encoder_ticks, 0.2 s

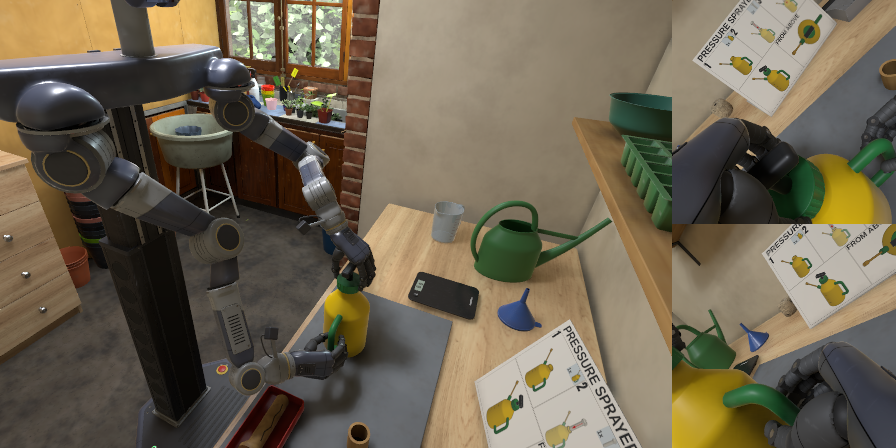R joints -40 42 125 45 22 -80 -60, 493 25 125, 0 98 -21, 100 0 0, 18, tips 15 30 124, 21 64 125, 4 63 125, -13 64 121, -28 66 109. L joints 50 52 -97 104 24 -69 51, 485 123 243, -1 1 -100, -99 15 1, 57, tips 16 -12 124, 21 -85 126, 4 -84 125, -13 -79 122, -28 -80 109. Torso joints 753. Base. Camera 735 -579 855, -33 79 -51, 91 42 5
1590,2528,3472,2561,2303,1141,1370,18,15,30,124,21,64,125,4,63,125,-13,64,121,-28,66,109,2621,2642,946,3236,2319,1259,2629,57,16,-12,124,21,-85,126,4,-84,125,-13,-79,122,-28,-80,109,753,0,0,2048

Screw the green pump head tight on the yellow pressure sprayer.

1589,2530,3472,2565,2302,1140,1372,18,15,30,124,21,64,125,4,63,125,-13,64,121,-28,66,109,2667,2747,899,3197,2573,1462,2310,42,15,-28,122,21,-74,125,4,-78,124,-13,-79,122,-28,-80,109,752,0,0,2048
